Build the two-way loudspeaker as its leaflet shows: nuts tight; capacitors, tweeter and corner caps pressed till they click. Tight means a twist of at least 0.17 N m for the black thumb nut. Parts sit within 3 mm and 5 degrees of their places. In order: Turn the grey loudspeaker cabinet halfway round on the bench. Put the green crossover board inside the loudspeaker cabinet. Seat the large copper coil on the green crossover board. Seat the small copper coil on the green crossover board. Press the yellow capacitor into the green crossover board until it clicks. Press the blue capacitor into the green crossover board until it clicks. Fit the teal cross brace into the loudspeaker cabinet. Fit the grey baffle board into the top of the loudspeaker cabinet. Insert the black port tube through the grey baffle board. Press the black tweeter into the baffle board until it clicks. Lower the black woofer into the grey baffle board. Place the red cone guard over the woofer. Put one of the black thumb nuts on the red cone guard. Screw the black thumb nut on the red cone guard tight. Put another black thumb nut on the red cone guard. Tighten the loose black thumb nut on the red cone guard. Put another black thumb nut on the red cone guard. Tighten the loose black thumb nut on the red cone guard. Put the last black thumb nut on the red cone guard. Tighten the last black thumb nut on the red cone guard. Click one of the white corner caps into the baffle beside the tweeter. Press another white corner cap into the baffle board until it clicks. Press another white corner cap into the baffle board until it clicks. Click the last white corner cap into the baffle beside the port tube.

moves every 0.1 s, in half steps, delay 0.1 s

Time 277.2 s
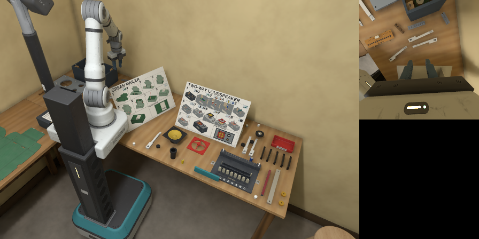C543 R409739625494600506570500572034e405619549

R570468409496522498500
R569476408498520497500
R570484409498520497500
R571492408496520498500
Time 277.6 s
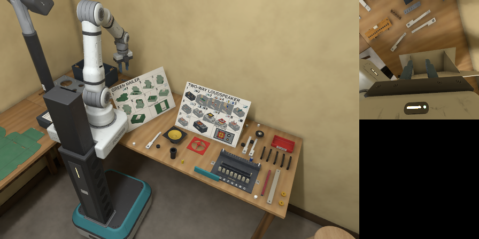C543 R423733606496600506580500561034e406615532

R571500408496520498500
R571506408497520500500
R571512408499520498500
R571518408498518497500
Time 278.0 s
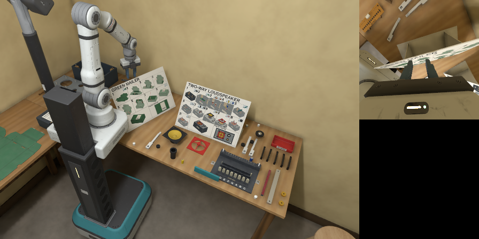C543 R437733587497600505587501549034e405614523

R571524408496518498500
R571528411496518498500
R571532411497518500500
R569534412499518498500
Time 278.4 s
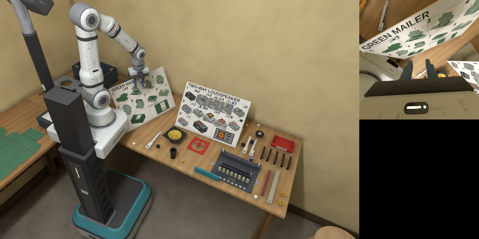C543 R452738568498600504593500537034e406614521

R569538412499518498500
R569542412496518498500
R571544414496516498500
R569546415496516498500
